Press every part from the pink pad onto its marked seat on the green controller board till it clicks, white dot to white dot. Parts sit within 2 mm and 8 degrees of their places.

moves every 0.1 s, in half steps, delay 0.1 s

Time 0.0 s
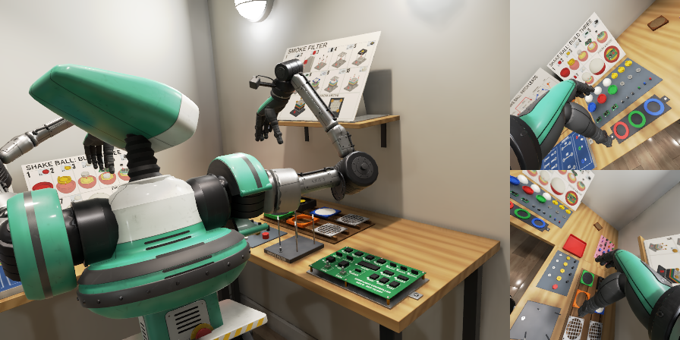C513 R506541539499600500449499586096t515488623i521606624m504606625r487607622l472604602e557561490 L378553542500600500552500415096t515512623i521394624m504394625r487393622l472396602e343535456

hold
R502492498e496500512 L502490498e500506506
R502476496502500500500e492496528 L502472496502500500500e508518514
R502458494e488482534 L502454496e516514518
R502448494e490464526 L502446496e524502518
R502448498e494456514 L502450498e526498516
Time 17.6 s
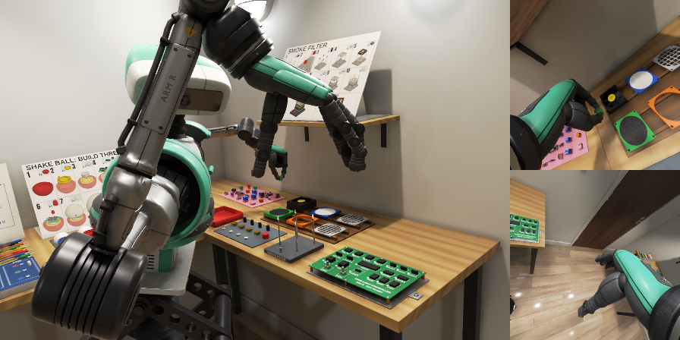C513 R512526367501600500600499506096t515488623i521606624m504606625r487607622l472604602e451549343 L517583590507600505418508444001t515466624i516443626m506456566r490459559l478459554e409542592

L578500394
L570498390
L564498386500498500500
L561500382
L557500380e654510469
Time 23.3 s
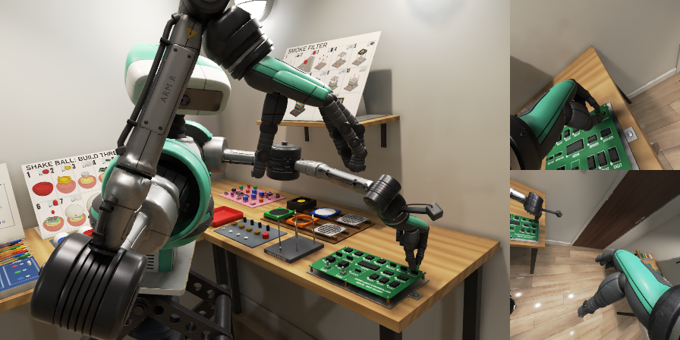C513 R511526367501600500600499506096t515488623i521606624m504606625r487607622l472604602e451549343 L584610458503600502425503434002t515466625i516443626m506456566r490459559l478459554e514554510

hold
hold
hold
L500504500t502485495i502513495m500500501
L498506500t503475490i504523490
L498508502t505468485i506529485m500499499r500499498l500500499
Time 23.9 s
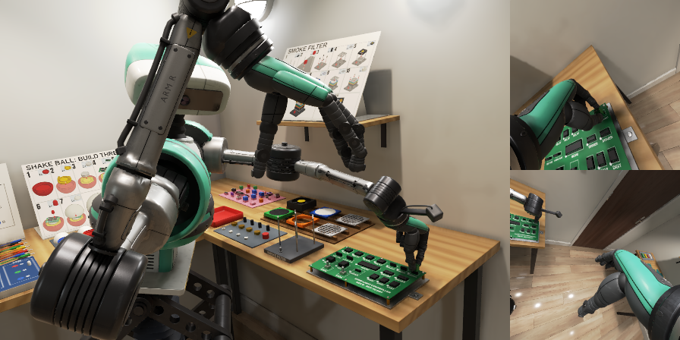C513 R511526367501600500600499506096t515488623i521606624m504606625r487607622l472604602e451549343 L584610458503600502425504434001t515466624i516444625m506456567r490459559l478459554e514554510

L498512502m500499498l500500498
L500514502i505530485m500500497r500499498
L500518502m500500498r500499498l500499499
L498522502t505470486m500500498
L498522502
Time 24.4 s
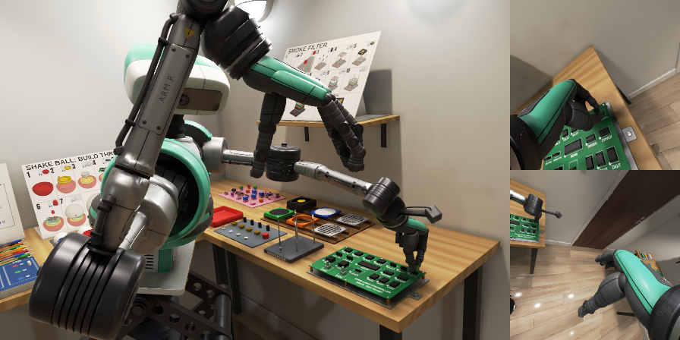C513 R511526367501600500600499506096t515488623i521606624m504606625r487607622l472604602e451549343 L584611458504600502425504434000t515464624i516443626m506455564r490458557l478459552e513555510

L500522502
hold
hold
L502510502t502485495i503516494
L502500502t500501500i500501500
L502500500i499499500
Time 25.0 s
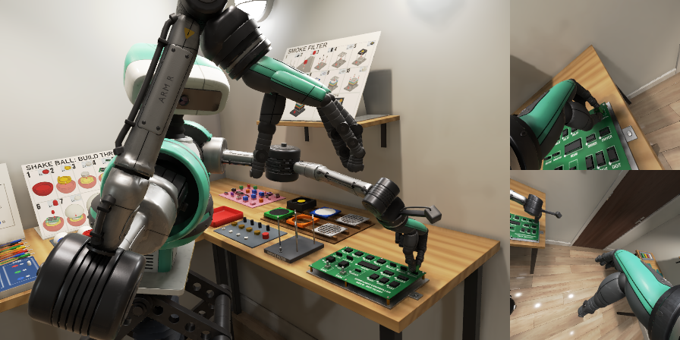C513 R511526367501600500600499506096t515488623i521606624m504606625r487607622l472604602e451549343 L584611458503600502425504434001t515466624i518443626m506455563r490457556l478458551e514555510

L502500500t500501500i499498500
Li499498500
Lt501501500i500497500
Lt500503500i499496500m500501504r500501502l501502502
Lt500504500r500502506l500501503
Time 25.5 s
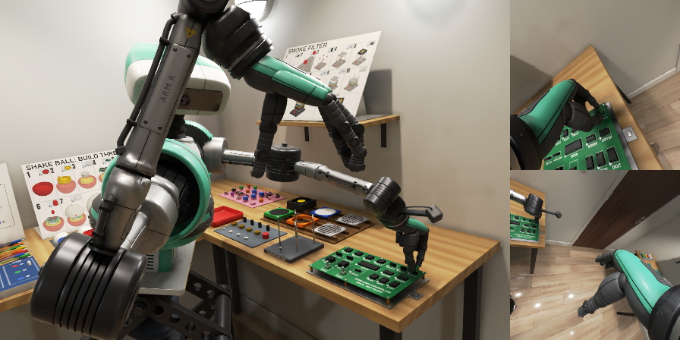C513 R511526367501600500600499506096t515488623i521606624m504606625r487607622l472604602e451549343 L584611458503600502425504434006t515469624i516439626m507456564r490458557l478459552e513555510

Lt500502500m500502505r500501505l501502505
Lt501500500m500500506
L500494500i500500499r500500502l500500502
L500488500m500499504r500500502l500500502
L500478500t500499500r500500502
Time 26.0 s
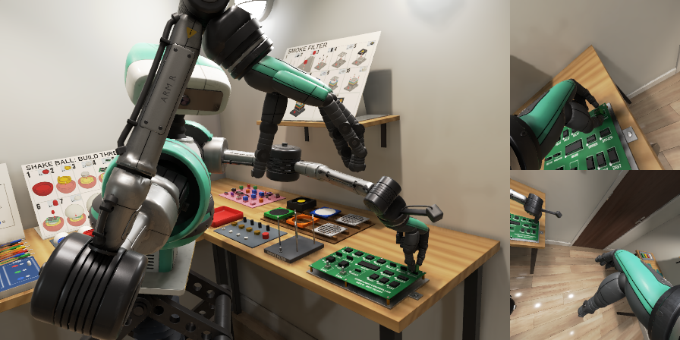C513 R511526367501600500600499506096t515488623i521606624m504606625r487607622l472604602e451549343 L584609458503600502425504434008t515470624i516437625m507457572r490459563l478460557e514554510

L498466504m500500502r500500502e506478510
L488448522l501500501
L476436548t500502500i500498500
L466434578500502500500r500501501l500500501
L454438600502502500500t500502500i499498500e499472622
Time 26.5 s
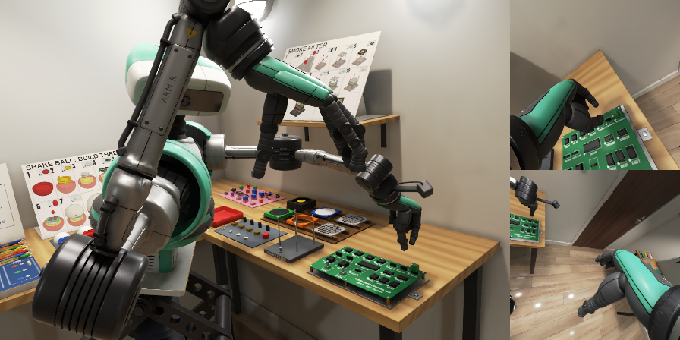C513 R512526367501600500600499506096t515488623i521606624m504606625r487607622l472604602e451549343 L580596468504600502424504435010t515471624i516436625m507456574r490459565l479461559e516548525

L450440608e487470624
L448444610502502502500e475470622
L446460614e463464620
L444478616502502502500e451472618
L443490620e440490616
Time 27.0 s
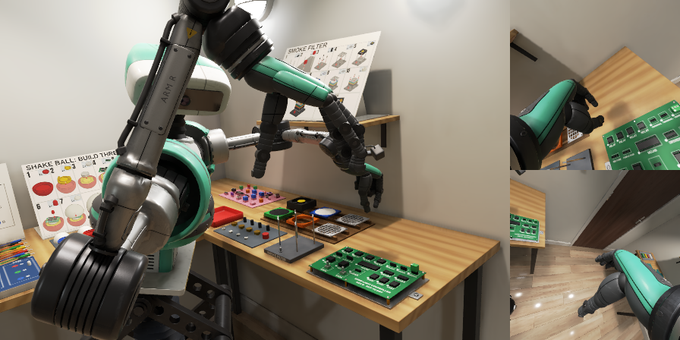C513 R511526367501600500600499506096t515488623i521606624m504606625r487607622l472604602e451549343 L566583498505600503423506436011t515472624i515435625m507456574r490460566l478461559e509539559

L443498622500502502500e428500612
L443500620e416504606
L441500620502502502500e404506598
L441498620e392506588
L441500620502502502500e378506579
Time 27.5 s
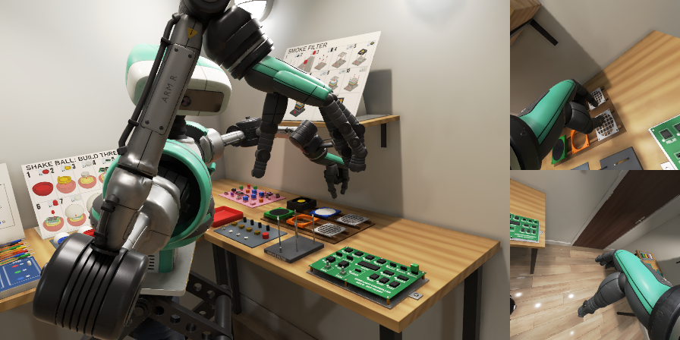C513 R512526367501600500600499506096t515488623i521606624m504606625r487607622l472604602e451549343 L552583527505600503422506438011t515472624i515435625m507456574r490460566l478461559e491540582

L443500620e368510567
L443500620500502500500e360518551
L443500618
L440500616502502500500
L436498614
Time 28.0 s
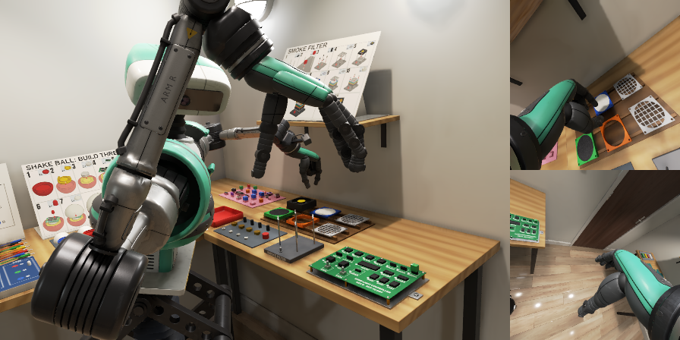C513 R511526367501600500600500506096t515488623i521606624m504606625r487607622l472604602e451549343 L537583560505600503421506439011t515472624i515435625m507456574r490460566l478461559e454543600

L430500612
L422500606500502500500e360514467
L418498602e364522455
L414500598
L410500596502502500500
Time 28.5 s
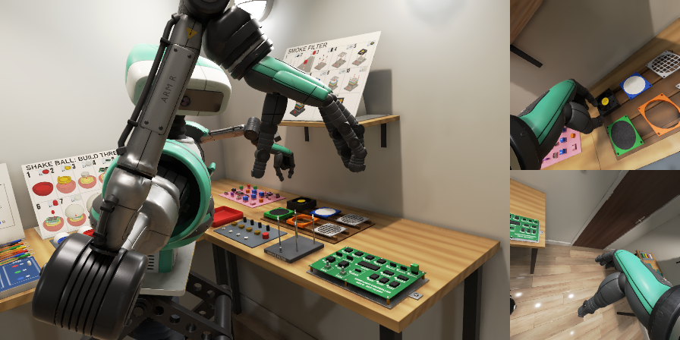C513 R511526367501600500600499506096t515488623i521606624m504606625r487607622l472604602e451549343 L517583590505600503420506441011t515472624i515435625m507456574r490460566l478461559e415547595

L410502596
L414500598e428516440
L424508604500502500500e452518454
L438520610e472514472
L460538612e498506498
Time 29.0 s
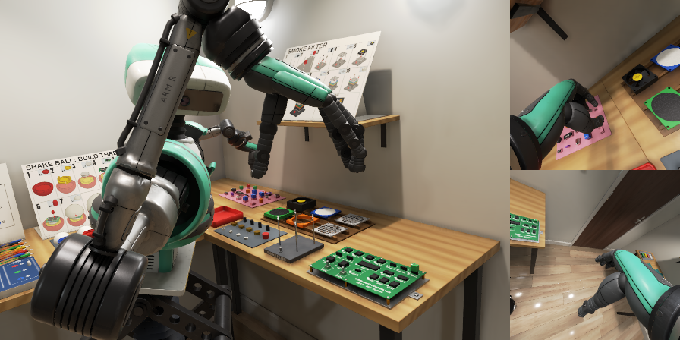C513 R511526367501600500600499506096t515488623i521606624m504606625r487607622l472604602e451549343 L494585618506600504419507442011t515472624i515435625m507456574r490460566l478461559e391550579

L480556612502502500500e520510518
L502566610e538512534
L516568606e552510544
L522564592e554510542
L520558570e548508534
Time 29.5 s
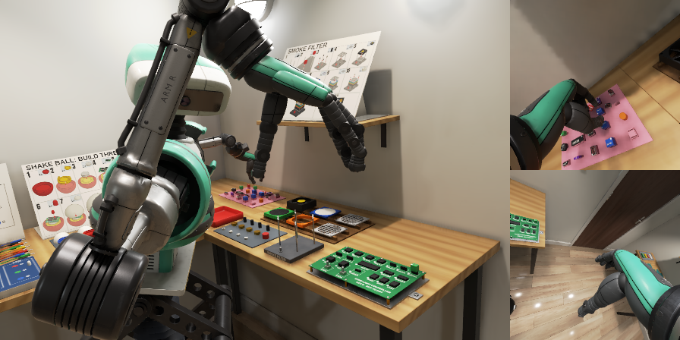C513 R512526367501600500600499506096t515488623i521606624m504606625r487607622l472604602e451549343 L493602650505600503418506443011t515472624i515435625m507456574r490460566l478461559e401553587

L514544540e530504520
L506530514
L502514500502502498500
hold
L502500498
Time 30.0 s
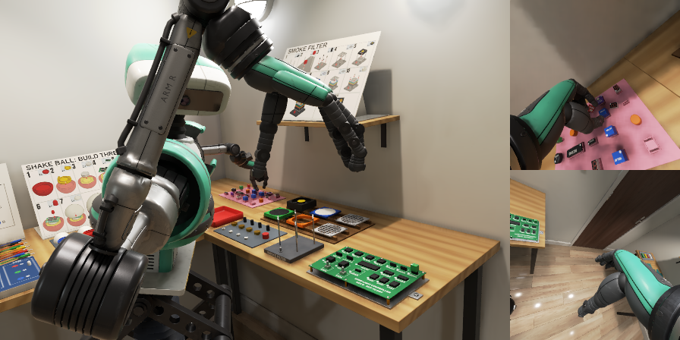C513 R511526367501600500600499506096t515488623i521606624m504606625r487607622l472604602e451549343 L494610655506600504418508444011t515472624i515435625m507456574r490460566l478461559e405554589

hold
hold
hold
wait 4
L502506498500498500500
L502512498
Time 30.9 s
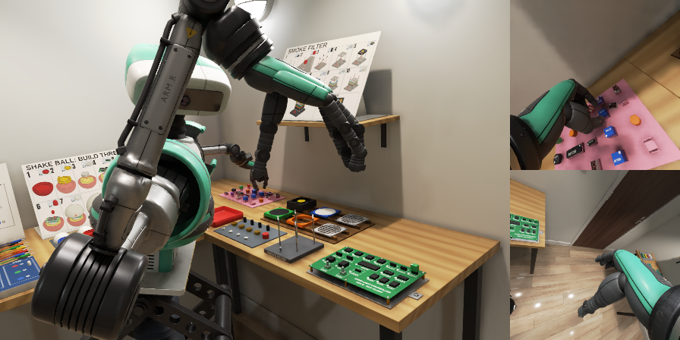C513 R511526367501600500600499506096t515488623i521606624m504606625r487607622l472604602e451549343 L495610655506600504418508443011t515472624i515435625m507456574r490460566l478461559e405554589

L500514498
L500512500500500502500
L500512500
L500512500
L500508500
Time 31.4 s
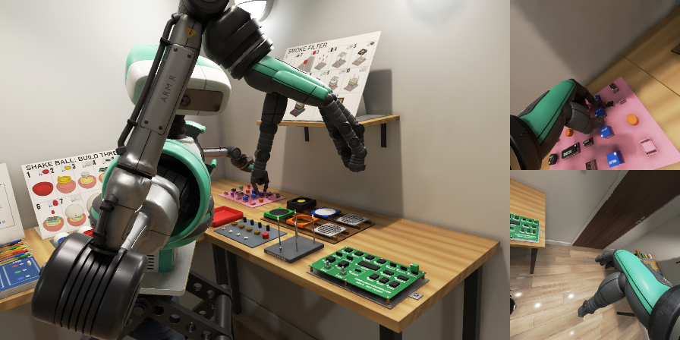C513 R511526367501600500600499506096t515488623i521606624m504606625r487607622l472604602e451549343 L495614654505600505418507443011t515472624i515435625m507456574r490460566l478461559e405554589

L500504500
hold
hold
Lt500497500i500502500
Lt500495500i500504500
Lt500495500
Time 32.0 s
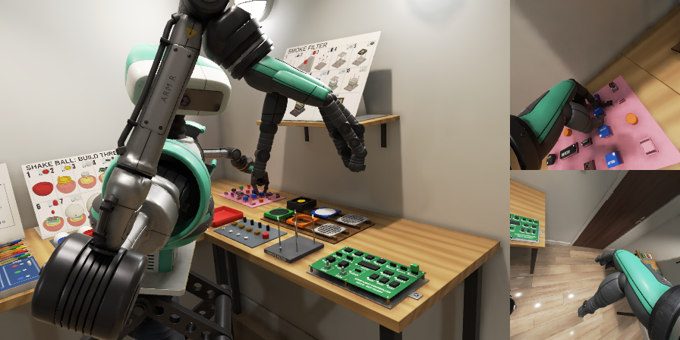C513 R511526367501600500600499506096t515488623i521606624m504606625r487607622l472604602e451549343 L495615654505600505418507443008t515469624i515437625m507456574r490460566l478461559e405554589

Lt500495500i501504500
Lt500496500i501504500
Lt500499500i500501500
Lt500495498i500505498m500500498r500500498l501500499
Lm500500497r500500497l501500497
Lt501493498i501506498m500500497r500500497
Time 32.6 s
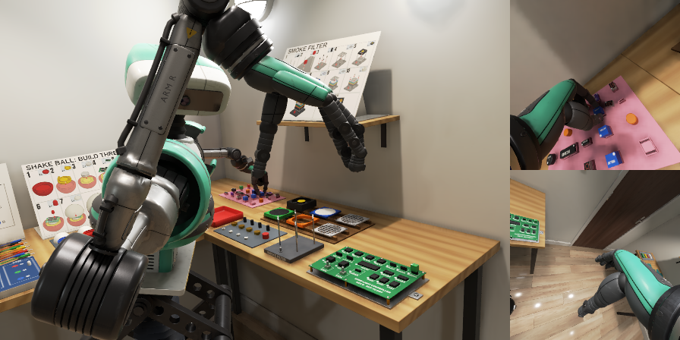C513 R511526367501600500600499506096t515488623i521606624m504606625r487607622l472604602e451549343 L495615654505600505418507443004t515467625i515439625m507456573r490460565l478461559e405554589

Lm500500497r500500497l500500498
Lm500500497r500500497l500500498
Lm500500497l500499498
hold
Lm500500498r500499499l500499499
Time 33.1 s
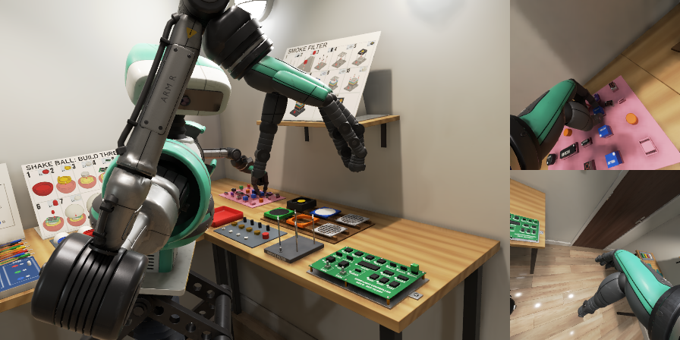C513 R511526367501600500600499506096t515488623i521606624m504606625r487607622l472604602e451549343 L495615654505600505418507443003t515466624i516440625m507456568r490460560l479460555e405554589

hold
hold
L500496500
L500490500
L500478500
L500468494
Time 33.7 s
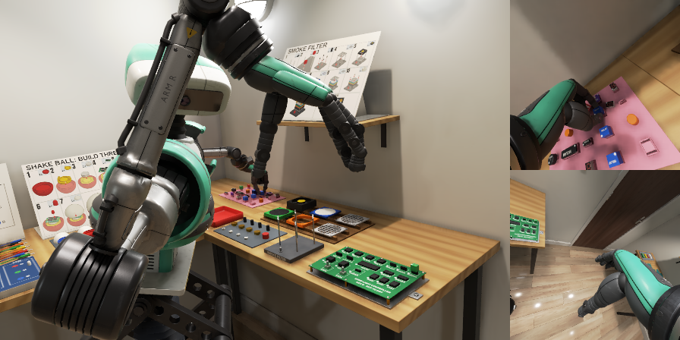C513 R511526367501600500600499506096t515488623i521606624m504606625r487607622l472604602e451549343 L495613654505600505418507443003t515466624i516439625m507456567r490459560l478459554e405554589

L502456472
L506452444500502500500e472494482
L518456412500506500500e472500480
L530466390500510500500e476498482
L542472384498510500500e490496492
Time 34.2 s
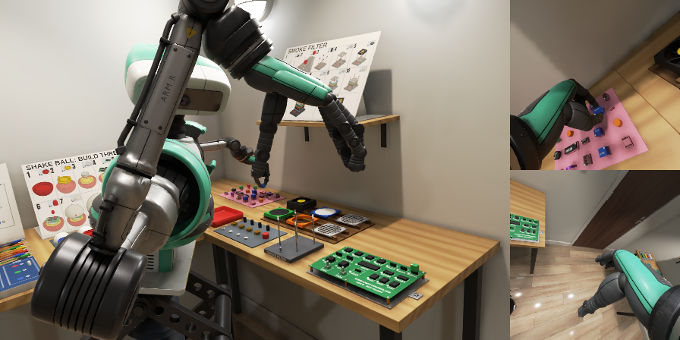C513 R511526367501600500600499506096t515488623i521606624m504606625r487607622l472604602e451549343 L498601636506600505416508446003t515466624i516439625m507456567r490459560l478459554e399553585

L554472386498508500500e504494504
L564480388e522492518
L570486390498504500500e538494528
L570490390e552494534
L568490390500502500500e562496536
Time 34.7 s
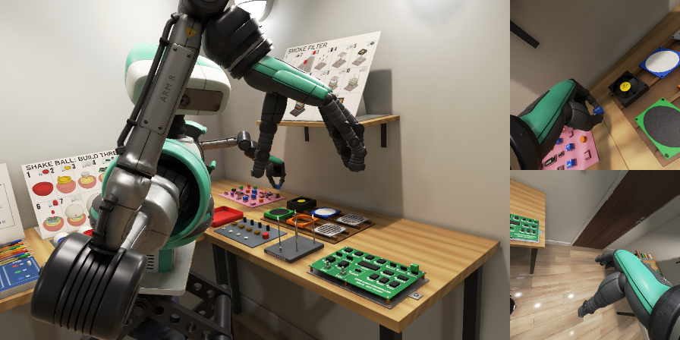C513 R511526367501600500600499506096t515488623i521606624m504606625r487607622l472604602e451549343 L513596609506600504414507450003t515466624i516439625m507456567r490459560l478459554e403551588

L566490388500504500500
L564492388
L560494386498504500500
L554498384498506500500
L551500382500506500500
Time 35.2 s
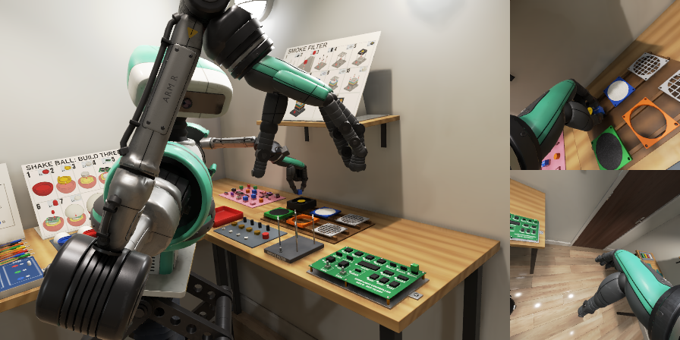C513 R511526367501600500600499506096t515488623i521606624m504606625r487607622l472604602e452550343 L532594574506600504412507453003t515466624i516439625m507456567r490459560l478459554e430548599

L551504378500506500500e628480513
L553506376e640478501
L553508378500502500500e646478483
L553510378500500500500e652480461
L555508376500496500500e652484443
